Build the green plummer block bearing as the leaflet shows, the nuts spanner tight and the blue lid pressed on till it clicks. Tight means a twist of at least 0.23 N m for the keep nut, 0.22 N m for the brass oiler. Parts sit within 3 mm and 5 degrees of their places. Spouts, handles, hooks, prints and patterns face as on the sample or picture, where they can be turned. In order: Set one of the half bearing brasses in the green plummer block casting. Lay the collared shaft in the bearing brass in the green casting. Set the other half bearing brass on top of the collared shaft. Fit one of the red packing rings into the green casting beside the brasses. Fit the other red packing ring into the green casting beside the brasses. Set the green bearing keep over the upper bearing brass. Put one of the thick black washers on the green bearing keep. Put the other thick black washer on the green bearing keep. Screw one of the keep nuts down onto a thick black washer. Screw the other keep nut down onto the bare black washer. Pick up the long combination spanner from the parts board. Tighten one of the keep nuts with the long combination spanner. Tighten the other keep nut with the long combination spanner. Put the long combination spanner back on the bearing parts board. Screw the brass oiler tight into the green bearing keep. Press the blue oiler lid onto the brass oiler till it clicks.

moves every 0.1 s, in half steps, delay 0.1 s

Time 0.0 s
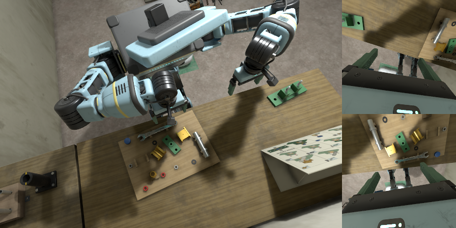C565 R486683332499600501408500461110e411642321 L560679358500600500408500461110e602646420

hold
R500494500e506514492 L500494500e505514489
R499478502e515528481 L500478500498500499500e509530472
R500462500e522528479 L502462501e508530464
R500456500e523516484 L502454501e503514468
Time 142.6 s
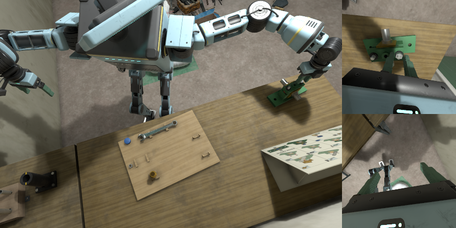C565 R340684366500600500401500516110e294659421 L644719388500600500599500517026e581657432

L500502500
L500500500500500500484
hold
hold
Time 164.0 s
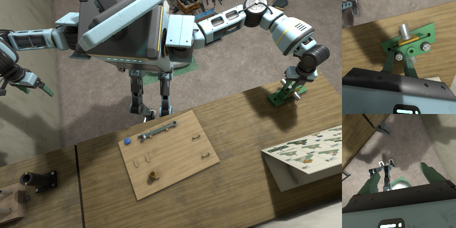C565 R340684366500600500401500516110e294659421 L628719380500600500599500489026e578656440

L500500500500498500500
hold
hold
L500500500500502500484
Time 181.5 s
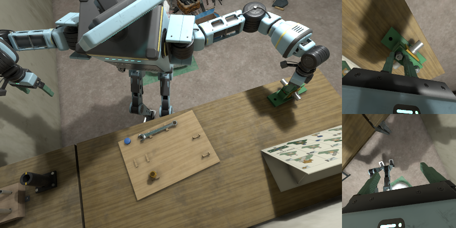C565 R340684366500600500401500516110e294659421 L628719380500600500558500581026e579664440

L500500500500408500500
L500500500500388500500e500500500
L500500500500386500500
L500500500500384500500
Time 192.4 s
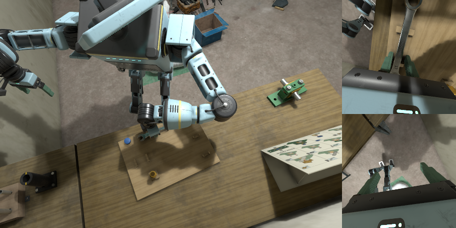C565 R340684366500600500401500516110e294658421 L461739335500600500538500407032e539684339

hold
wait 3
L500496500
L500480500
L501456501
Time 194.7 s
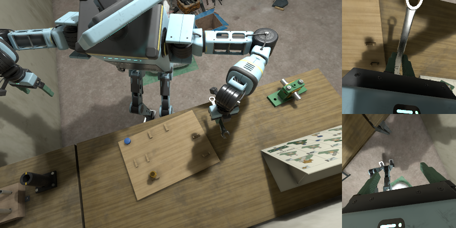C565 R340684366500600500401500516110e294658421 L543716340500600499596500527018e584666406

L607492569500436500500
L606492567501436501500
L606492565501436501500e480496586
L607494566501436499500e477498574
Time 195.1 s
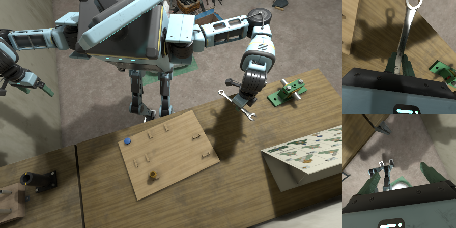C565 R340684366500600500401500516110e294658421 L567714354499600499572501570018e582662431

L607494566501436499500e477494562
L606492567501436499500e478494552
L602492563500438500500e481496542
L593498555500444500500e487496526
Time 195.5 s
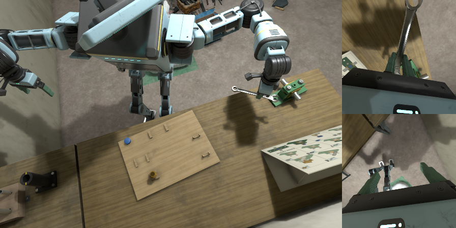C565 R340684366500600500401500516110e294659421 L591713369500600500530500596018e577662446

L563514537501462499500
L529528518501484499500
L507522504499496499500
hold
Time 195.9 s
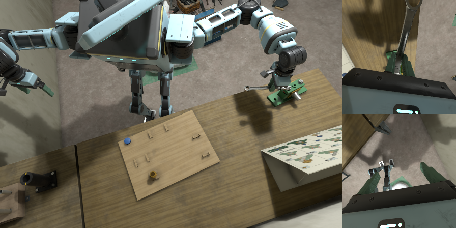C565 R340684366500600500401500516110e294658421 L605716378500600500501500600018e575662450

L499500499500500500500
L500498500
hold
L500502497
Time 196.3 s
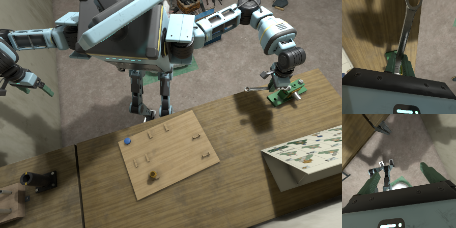C565 R340684366500600500401500516110e294658421 L605717378500600500500500600018e575662450

L500508497
L500510497
L499508499
L501508499
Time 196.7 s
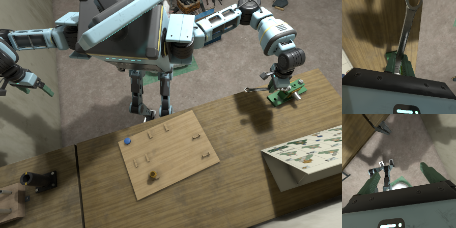C565 R340684366500600500401500516110e294658421 L605718377500600500500500600018e575662450

L504506498
L506502500
L509500502
L513500503
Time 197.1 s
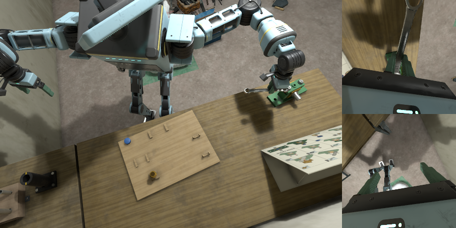C565 R339684366500600500401500516110e294658421 L606720377500600500500500600018e575662449

L513500503
L510500501
L509498502
L509498502
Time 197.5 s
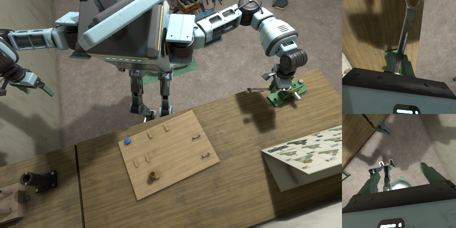C565 R340684366500600500401500516110e294658421 L608720378500600500500500600018e575662449

L509498502
L506500500
hold
hold
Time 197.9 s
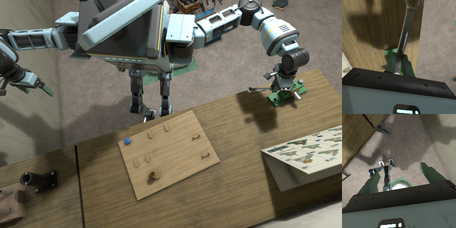C565 R340684366500600500401500516110e294658421 L610720379500600500500500600018e575662449

L502500507500512500500
L502500513500522500500
L502500515500526500500
L502500515500528500500e494508513
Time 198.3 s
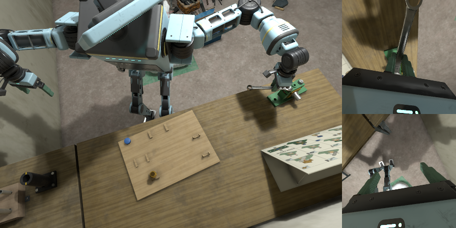C565 R339684366500600500401500516110e294658421 L610720380499600500509500600018e575662450

L504500517499528499500
L505500515499528499500
L505500515501528499500
L507500517501528499500
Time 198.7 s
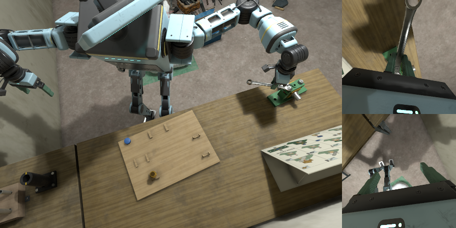C565 R339684366500600500401500516110e294658421 L610720384499600500528500596018e573663452

L507500517500528497500
L508500515499526499500
L506500511500518500500
L506500505501510499500
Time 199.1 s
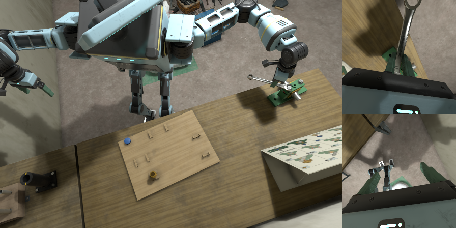C565 R339684366500600500401500516110e294658421 L611720386499600499543501590018e572663454

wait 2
L504500501500502497500
L503500500500498497500
L501500499501496499500
L501498496500494500500
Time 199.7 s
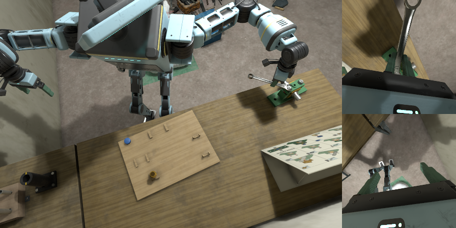C565 R339684366500600500401500516110e294658421 L611720387500600500544500590018e572663454

L501496496
L503492497
L501492499500500497500
hold
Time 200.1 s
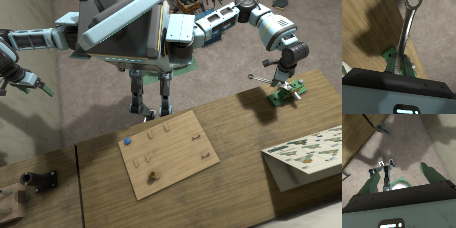C565 R340684366500600500401500516110e294658421 L611719386499600500541500591018e572662454

hold
L500498500
hold
L501492501500496500500
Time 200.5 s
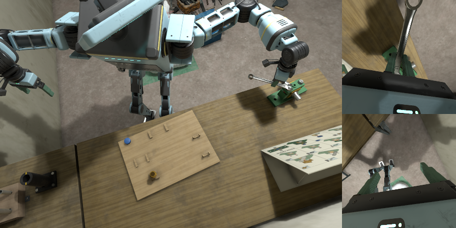C565 R340684366500600500401500516110e294658421 L611718386500600500542500591018e572662454

L503478503500488500500e501500499
L507476507500468500500e500498500
L516488509500440500500e500498500
L522498514501418501500
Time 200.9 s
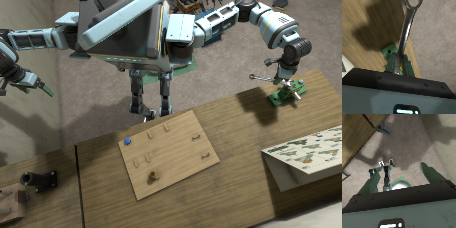C565 R340684366500600500401500516110e294658421 L612715387500600500524500597018e572662454

L525502517500408500500
L525502517500406500500
L524500516500406500500e500500500
L525500514500406500500
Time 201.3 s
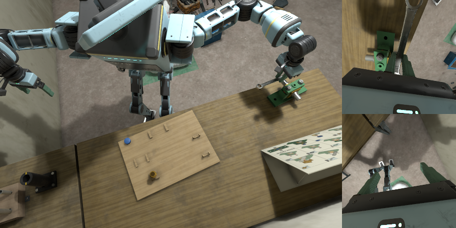C565 R340684366500600500401500516110e294658421 L618715390500600500457500590018e572660454

L526500515500404500500
L526500515500404500500
L524500516500404500500
L525500517500404500500e500498497
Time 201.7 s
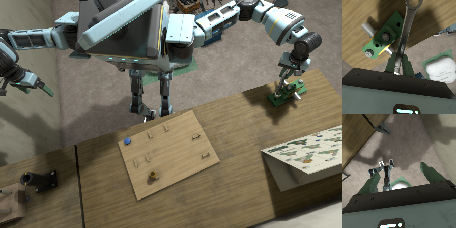C565 R340684366500600500401500516110e294658421 L624715394500600500408500539018e573659453

L525500517499406499500e503504497
L525500517499404499500
L525500517500404500500
L525502514499404501500
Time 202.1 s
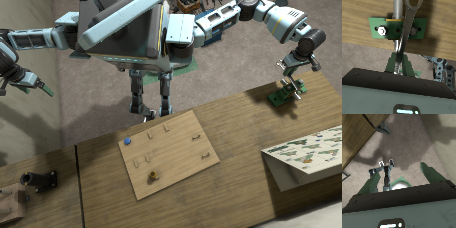C565 R340684366500600500401500516110e294658421 L629716398500600500405500468018e573659452

L525500514499404501500
L525500517500404500500
L525500517500404500500
L525500514500406500500
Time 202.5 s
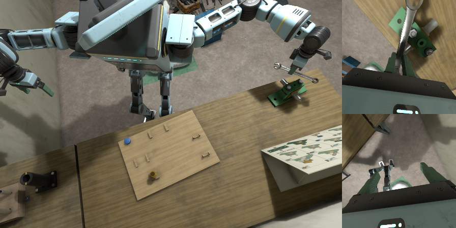C565 R340684366500600500401500516110e294658421 L635716401500600500451500413018e574657450

L526500515500404500500e504500490
L525502517500406500500e506506490
L524502516500406500500e505498488
L525500514500404500500e505494486
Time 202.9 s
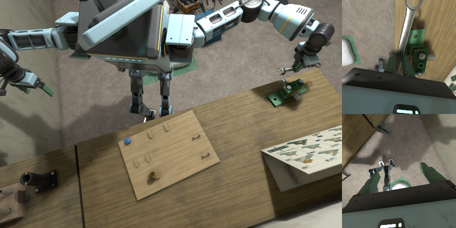C565 R340684366500600500401500516110e294658421 L640716404500600500521500402018e575657448

L525500517500404500500e508500485
L524500516500408500500e509500484
L524500516500410500500
L521500513500424500500
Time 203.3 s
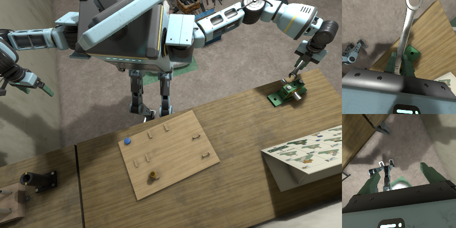C565 R340684366500600500401500516110e294658421 L646717408500600500580500440018e577656444

L515500508500444500500
L509500505500468500500
L503498503501488499500
hold
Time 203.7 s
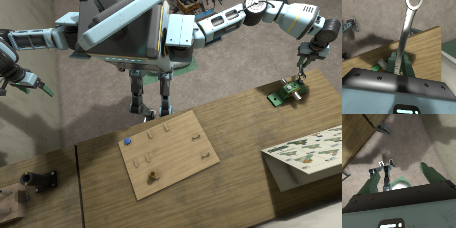C565 R340684366500600500401500516110e294658421 L649717410500600500596500472018e578656442

L500498500500500500500
L500500500
hold
hold
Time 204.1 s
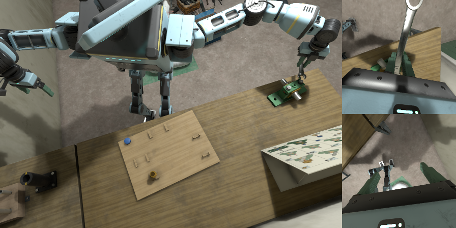C565 R340684366500600500401500516110e294658421 L649717410500600500596500473018e578656442

hold
L499502501
L499506504
L499508504
L499510504
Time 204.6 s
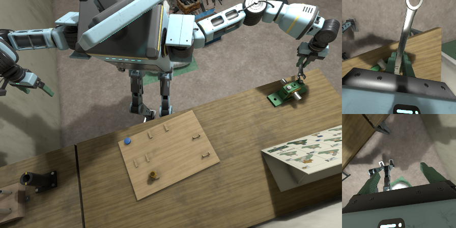C565 R340684366500600500401500516110e294658421 L648718410500600500596500472018e578657442

L499510501
L499508499
L498504496
L499500492
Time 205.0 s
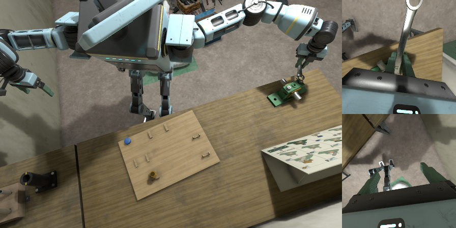C565 R340684366500600500401500516110e294658421 L648720410500600500596500472018e577657442

L499498489
L499500489
L501500490
L501498490
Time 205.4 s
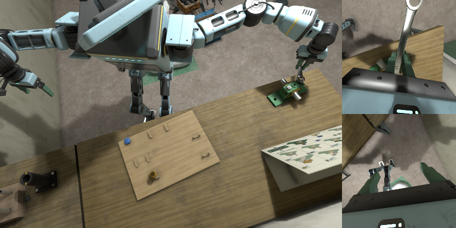C565 R340684366500600500401500516110e294658421 L648720408500600500596500473018e578657441

L499498489
L499500492
L500500494
hold
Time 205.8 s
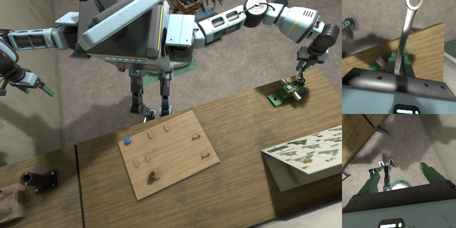C565 R340684366500600500401500516110e294658421 L648720406500600500596500472018e578657440

hold
L507498498500510500500
L512498495500520500500
L515500495500524500500
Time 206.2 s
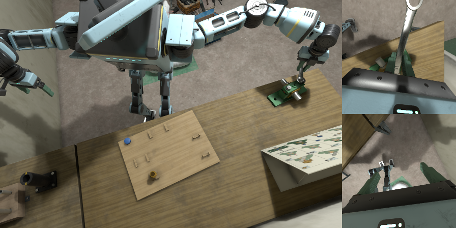C565 R340684366500600500401500516110e294658421 L649720406500600500595500467018e579658439

L515500495500526500500
L515500492500526500500
L515500492500526500500
L516500491500528500500
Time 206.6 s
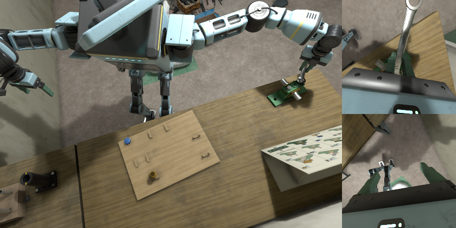C565 R340684366500600500401500516110e294658421 L652720405500600500587500451018e580659435

L515500489499528499500
L515502489499526499500
L515502489499526499500
hold
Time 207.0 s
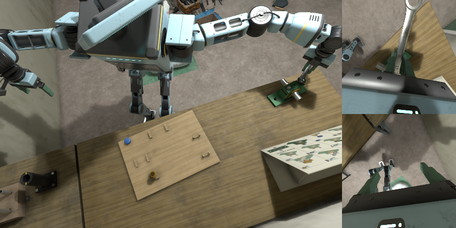C565 R339684366500600500401500516110e294658421 L655720403499600500577501436018e582661429

L505500494500508497500
hold
L503502497
L503502497
hold
L501502499500500500500
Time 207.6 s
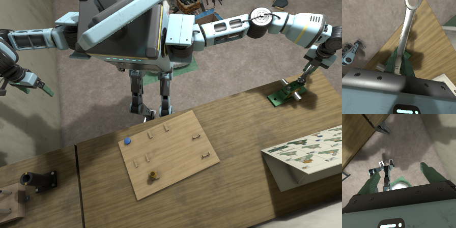C565 R339684366500600500401500516110e294658421 L655719402500600500574500433018e582661428

L500502500500496500500
L499500501500494500500
L497498500501494499500
L497494500
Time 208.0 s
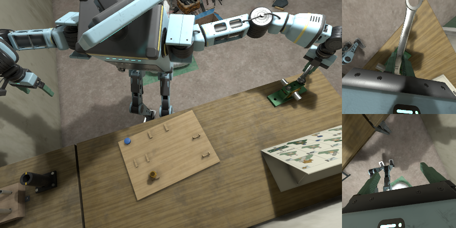C565 R340684366500600500401500516110e294658421 L655720403499600500576500434018e582661428

L499492499
L500494500
hold
L500498500
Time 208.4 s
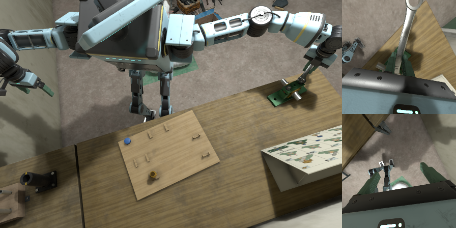C565 R340684366500600500401500516110e294658421 L655719403500600500576500435018e582660429

hold
L500496500
L500478500
L496460499500504500500
L474448485500526500500
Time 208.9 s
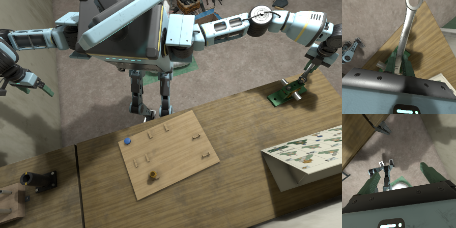C565 R340684366500600500401500516110e294658421 L655715402500600500576500435018e582660428

L451448467499552499500
L434468454499574499500
L422494447500586500500
L416506441501592501500
